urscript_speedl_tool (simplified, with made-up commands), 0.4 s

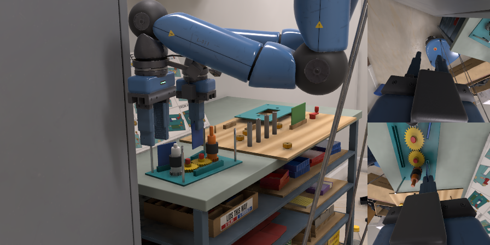R 23 352 1373, 1 100 0, -85 0 52, 2. L -67 277 1004, 0 100 0, 52 0 86, 39. Base. Camera 451, -1 24 97, 100 4 0

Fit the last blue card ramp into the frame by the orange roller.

right: speedl(in_tool([0.000, 0.000, 0.021, 0.00, 0.00, 0.00]), a=5)
right: rq_move(255)
left: speedl(in_tool([0.000, 0.000, 0.000, 0.00, 0.00, 0.00]), a=5)
left: rq_move(150)
set_base([0.000, 0.000, 0.000])
